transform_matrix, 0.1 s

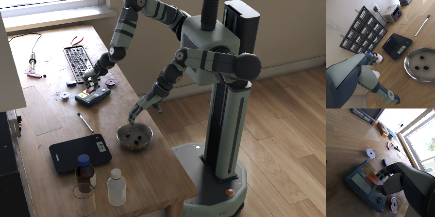R 521 -190 65, 0 0 -100, 51 -86 0, 18, tips 13 25 104, 20 54 105, 5 55 105, -8 36 47. L 432 258 202, -1 -1 -100, -100 1 1, 81, tips 12 20 98, 18 -100 98, 3 -100 100, -10 -100 96. Camera 879 1389 1166, -33 -72 -60, -92 39 3
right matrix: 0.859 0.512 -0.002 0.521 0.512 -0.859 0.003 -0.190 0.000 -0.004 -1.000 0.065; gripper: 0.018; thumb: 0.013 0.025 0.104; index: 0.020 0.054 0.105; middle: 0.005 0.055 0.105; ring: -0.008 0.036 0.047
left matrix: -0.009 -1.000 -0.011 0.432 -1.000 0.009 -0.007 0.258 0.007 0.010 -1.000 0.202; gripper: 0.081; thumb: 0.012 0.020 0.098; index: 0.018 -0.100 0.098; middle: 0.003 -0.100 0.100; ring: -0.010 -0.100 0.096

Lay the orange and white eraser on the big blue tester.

right matrix: 0.866 0.500 -0.013 0.518 0.500 -0.866 0.002 -0.193 -0.010 -0.008 -1.000 0.064; gripper: 0.003; thumb: 0.014 0.036 0.101; index: 0.019 0.048 0.104; middle: 0.005 0.051 0.104; ring: -0.008 0.036 0.046
left matrix: -0.009 -1.000 -0.010 0.432 -1.000 0.009 -0.008 0.258 0.008 0.010 -1.000 0.202; thumb: 0.013 0.021 0.098; index: 0.018 -0.099 0.098; middle: 0.003 -0.099 0.100; ring: -0.011 -0.100 0.096
